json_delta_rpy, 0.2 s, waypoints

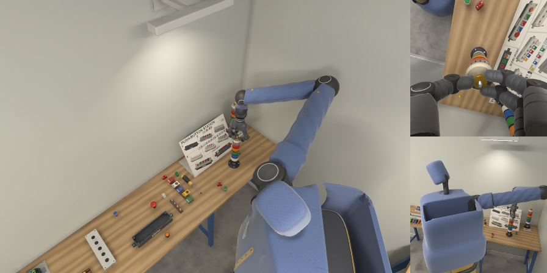R 241 -802 1091, 1 0 -100, 92 -40 1, 12, tips 0 -19 158, 15 18 159, -15 13 159. Base. Camera 220 346 2386, 14 -65 -75, -98 -19 -1

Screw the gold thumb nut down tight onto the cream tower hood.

{"arm": {"position": {"x": 2.2, "y": 1.9, "z": -1.2}, "rotation": {"roll": 0.1, "pitch": -0.3, "yaw": -25.0}, "grip": 0.00, "thumb": {"thumb_x": 0.0, "thumb_y": 5.7, "thumb_z": -2.4}, "index": {"index_x": 0.0, "index_y": -3.7, "index_z": -1.7}, "middle": {"middle_x": 0.0, "middle_y": -3.3, "middle_z": -2.1}}, "base": {"forward": 0.1, "left": -0.1, "turn_left": 0.0}}
